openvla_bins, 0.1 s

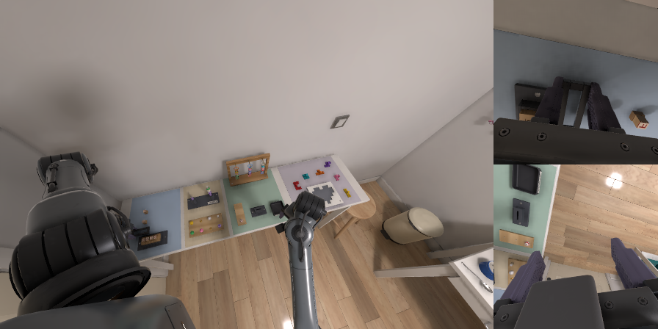R 180 238 644, 0 57 82, 66 62 -43, 94. L -609 368 877, 0 57 82, -26 -79 55, 35. Base. Camera 964, 0 -57 -82

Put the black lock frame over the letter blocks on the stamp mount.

128 128 128 128 128 128 255 133 124 118 128 128 128 0 128 128 128
